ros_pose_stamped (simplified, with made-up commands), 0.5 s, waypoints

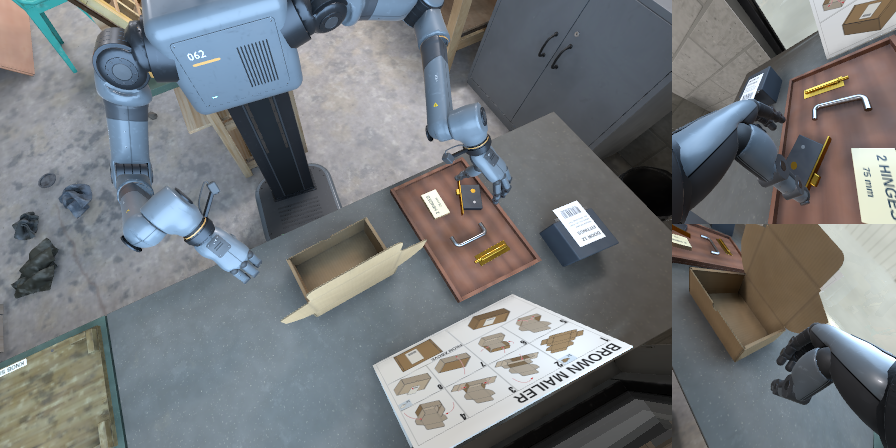R 491 -124 969, 0 -1 -100, 82 57 0, 23, tips 17 27 123, 25 67 125, 6 67 125, -14 67 121. L 456 529 880, 0 0 -100, -79 -61 0, 96, tips 17 13 122, 29 -106 123, 6 -107 125, -18 -107 121. Base. Camera 770 67 1690, -38 5 -92, 30 95 -7
right_pose: {position: {x: 0.4908, y: -0.1235, z: 0.9687}, orientation: {x: 0.462, y: 0.887, z: -0.003, w: 0.002}}
right_gripper: {position: 0.0233}
right_thumb: {thumb_x: 0.0172, thumb_y: 0.0273, thumb_z: 0.1233}
right_index: {index_x: 0.0253, index_y: 0.0669, index_z: 0.1247}
right_middle: {middle_x: 0.0056, middle_y: 0.0673, middle_z: 0.1248}
right_ring: {ring_x: -0.0144, ring_y: 0.0673, ring_z: 0.1207}
left_pose: {position: {x: 0.4564, y: 0.5290, z: 0.8802}, orientation: {x: 0.898, y: -0.440, z: -0.001, w: 0.001}}
left_gripper: {position: 0.0960}
left_thumb: {thumb_x: 0.0170, thumb_y: 0.0133, thumb_z: 0.1217}
left_index: {index_x: 0.0291, index_y: -0.1064, index_z: 0.1231}
left_middle: {middle_x: 0.0056, middle_y: -0.1067, middle_z: 0.1247}
left_ring: {ring_x: -0.0180, ring_y: -0.1069, ring_z: 0.1209}
base: {forward: 0.0000, left: 0.0000, turn_left: 0.000}

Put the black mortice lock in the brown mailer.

right_pose: {position: {x: 0.4923, y: -0.1240, z: 0.9673}, orientation: {x: 0.462, y: 0.887, z: -0.004, w: 0.002}}
right_gripper: {position: 0.0232}
right_thumb: {thumb_x: 0.0173, thumb_y: 0.0269, thumb_z: 0.1234}
right_index: {index_x: 0.0251, index_y: 0.0671, index_z: 0.1247}
right_middle: {middle_x: 0.0056, middle_y: 0.0675, middle_z: 0.1248}
right_ring: {ring_x: -0.0149, ring_y: 0.0682, ring_z: 0.1208}
left_pose: {position: {x: 0.4569, y: 0.5277, z: 0.8691}, orientation: {x: 0.709, y: -0.705, z: -0.001, w: 0.000}}
left_thumb: {thumb_x: 0.0170, thumb_y: 0.0132, thumb_z: 0.1218}
left_index: {index_x: 0.0295, index_y: -0.1060, index_z: 0.1235}
left_middle: {middle_x: 0.0056, middle_y: -0.1062, middle_z: 0.1247}
left_ring: {ring_x: -0.0175, ring_y: -0.1069, ring_z: 0.1209}
base: {forward: -0.0001, left: 0.0000, turn_left: 0.001}
